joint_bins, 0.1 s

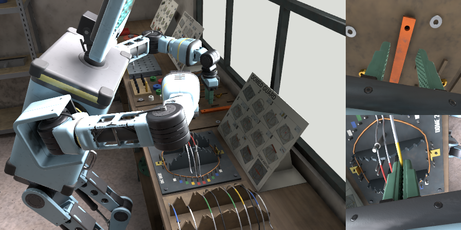R joints 130 17 -95 112 102 -85 -15, 394 -17 171, 0 -1 -100, -95 -31 0, 3. L joints 112 67 -92 97 87 -84 48, 498 418 73, 0 0 -100, -30 95 0, 40. Torso joints 405. Base. Camera 464 -1029 868, -8 85 -52, 100 8 -4

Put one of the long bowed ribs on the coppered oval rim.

124 117 125 120 124 132 131 0 128 128 128 128 128 128 128 92 128 128 128 128
